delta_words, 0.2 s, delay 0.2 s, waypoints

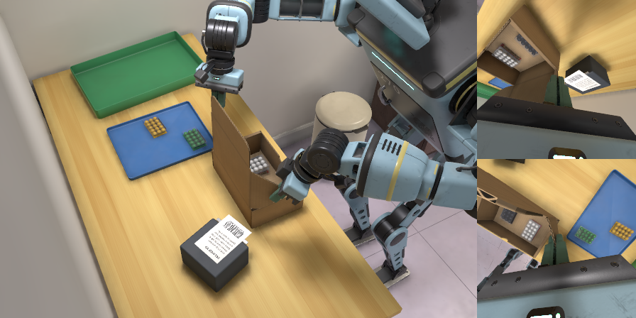R -64 904 953, -8 96 -26, -95 0 30, 2. L 76 931 705, -45 88 14, -32 -1 -95, 2. Base. Camera 1086, -1 75 66, 100 1 0

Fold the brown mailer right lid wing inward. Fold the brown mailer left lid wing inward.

R right 15 down 2 near 5 cw 17 tipleft 1 close 2 L right 4 down 1 away 20 ccw 17 tipleft 2 close 2 B499500500
